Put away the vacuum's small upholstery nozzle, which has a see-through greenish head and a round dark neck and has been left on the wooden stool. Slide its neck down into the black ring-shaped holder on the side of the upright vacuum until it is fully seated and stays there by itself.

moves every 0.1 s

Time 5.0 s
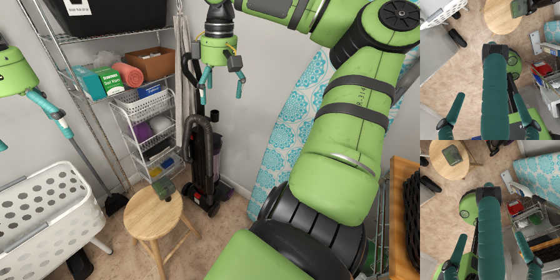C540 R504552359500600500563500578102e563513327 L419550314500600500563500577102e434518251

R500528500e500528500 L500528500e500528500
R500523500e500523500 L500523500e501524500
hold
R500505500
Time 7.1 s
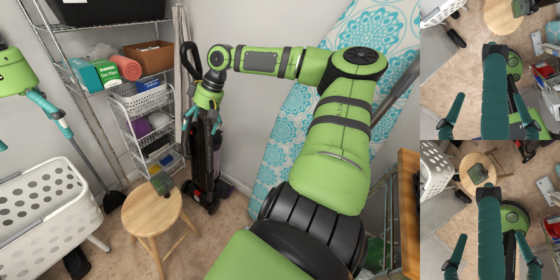C540 R487587369465593497570528566102e567530335 L419551315500600500563500577102e434519252

R466568508498511524500e511556510
R467567507499512524500e511555506
R470566506499512525500e511557502
R472565503500512525500
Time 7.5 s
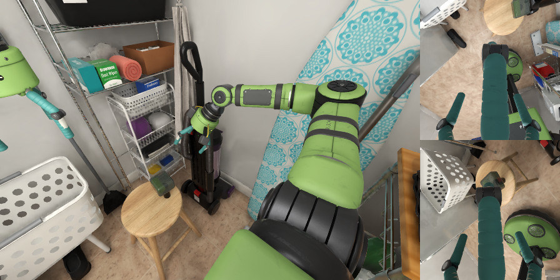C540 R478607371443582501568546557102e570546337 L419551315500600500563500577102e434519252

R474564501500512525500
R476562497501512525500e507554494
R480560495502513524500e507559489
R484558493502514524500e506564484
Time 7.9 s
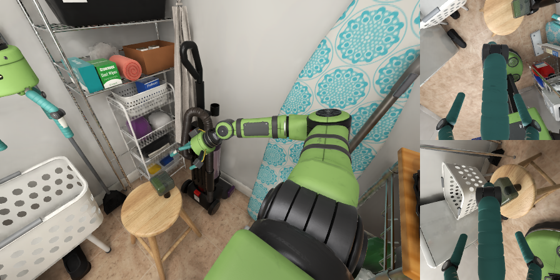C540 R470626370425565510561563549102e572563336 L419550315500600500563500577102e435519252

R487556491503514523500e505567478
R489553488503515523500e504573469
R490550486503516521500e502576462
R491547485503517521500e497569460
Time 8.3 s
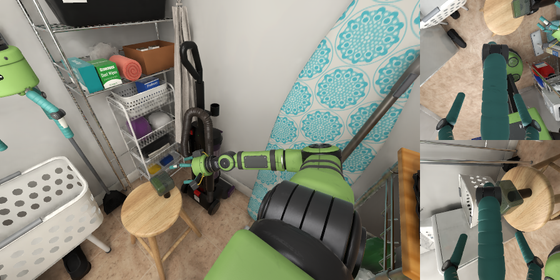C540 R467642367414546524551575542102e574584328 L419551315500600500563500577102e434519252

R492544484503518520500e492562461
R493542484503518519500e488557460
R493539484503519519500e483554459
R493536485502520518500 L500500500
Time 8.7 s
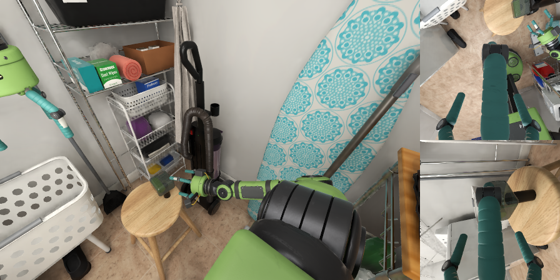C540 R465654363413527541542583536102e571603316 L419550315500600500563500577102e435519252

R493533485502520517500
R492531486502521516500
R492529485502522515500
R491528484502522515500
